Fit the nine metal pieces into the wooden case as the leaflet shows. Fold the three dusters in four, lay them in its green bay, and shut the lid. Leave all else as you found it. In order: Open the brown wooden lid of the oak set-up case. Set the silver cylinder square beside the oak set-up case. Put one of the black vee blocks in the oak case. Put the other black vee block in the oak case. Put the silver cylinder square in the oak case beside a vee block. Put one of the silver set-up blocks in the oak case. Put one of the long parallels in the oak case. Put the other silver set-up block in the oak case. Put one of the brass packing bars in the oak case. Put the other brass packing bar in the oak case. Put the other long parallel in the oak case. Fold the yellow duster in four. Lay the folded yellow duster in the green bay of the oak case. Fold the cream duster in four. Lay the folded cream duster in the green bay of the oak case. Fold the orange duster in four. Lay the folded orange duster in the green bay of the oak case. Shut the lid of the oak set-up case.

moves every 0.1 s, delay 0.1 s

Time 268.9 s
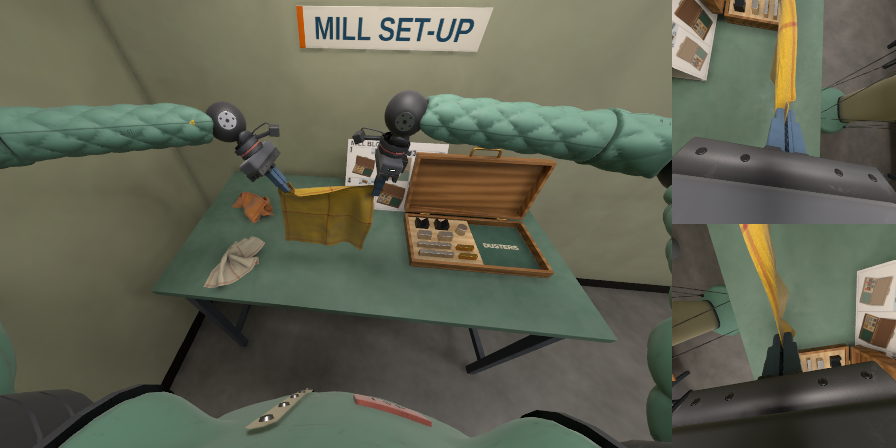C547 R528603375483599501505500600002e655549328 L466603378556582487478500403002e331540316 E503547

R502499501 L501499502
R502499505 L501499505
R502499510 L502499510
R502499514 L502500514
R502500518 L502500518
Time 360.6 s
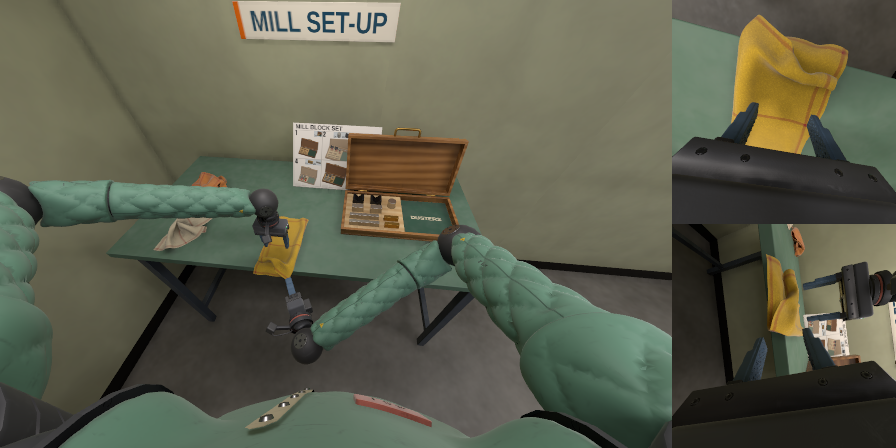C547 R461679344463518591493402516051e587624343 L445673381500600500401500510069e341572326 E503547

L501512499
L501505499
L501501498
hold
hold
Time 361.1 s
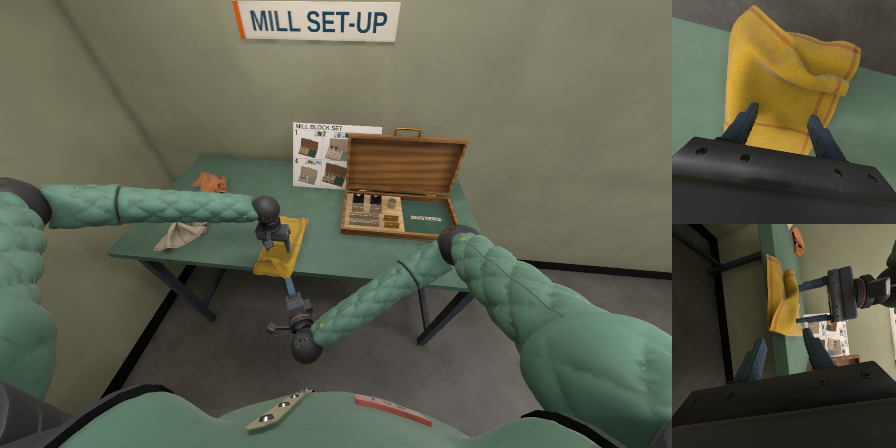C547 R461679344463518591493402516051e587624343 L445679381500600500401500511069e342574327 E503547

hold
L501499499
L501500499
hold
L500500499
L500500499
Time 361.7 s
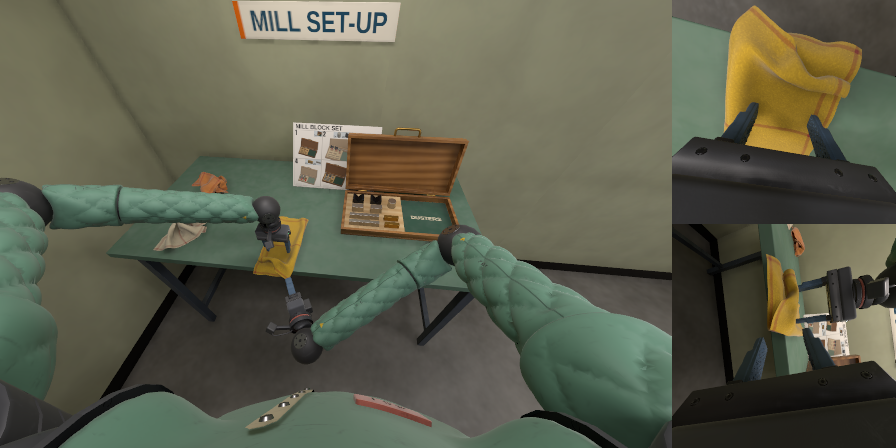C547 R461679344463518591493402516051e587624343 L445680381500600500401500510069e343574327 E503547

hold
L501500499
L501500499
L501500499
L501500498
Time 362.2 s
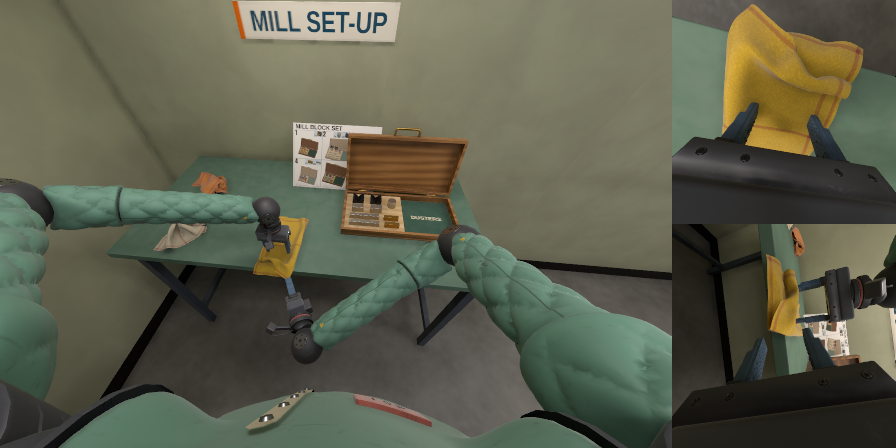C547 R461679344463518591493402516051e587624343 L445680381500600500401500510069e343574327 E503547

L501500495
L500500491
L499500490
L500500489
L500500490
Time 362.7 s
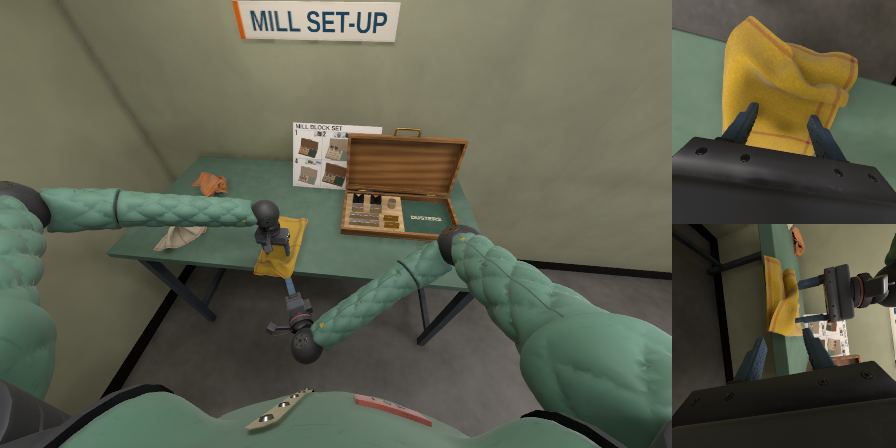C547 R461679344463518591493402516051e587624343 L445681378500600500401500510069e342575326 E503547

L500500489
L500501489
L500500489
L499500489
L499500489
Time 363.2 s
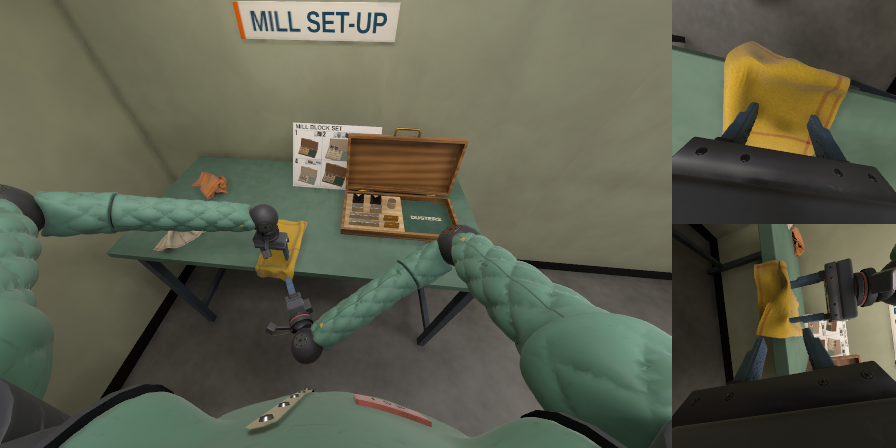C547 R461679344463518591493402516051e587624343 L444681373500600500401500511069e340575324 E503547

L500500488
L500500488
L500500488
L500500489
L500500488
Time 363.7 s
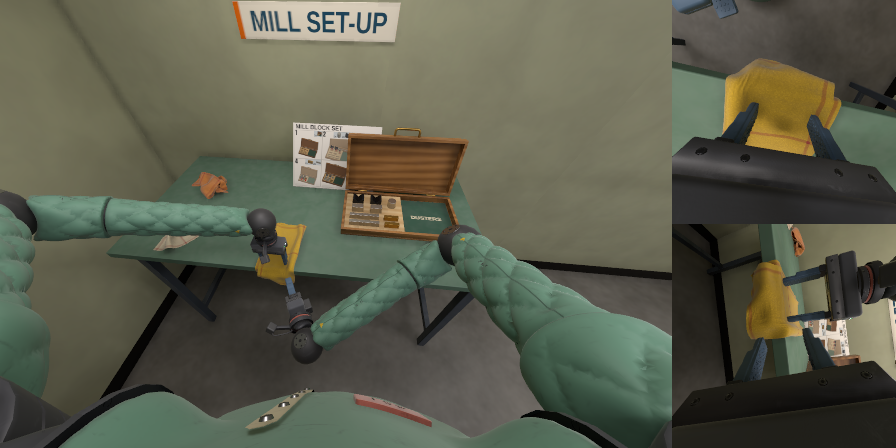C547 R461679344463518591493402516051e587624343 L444681368500600500401500510069e338576322 E503547

L500500489
hold
L500500497
hold
hold
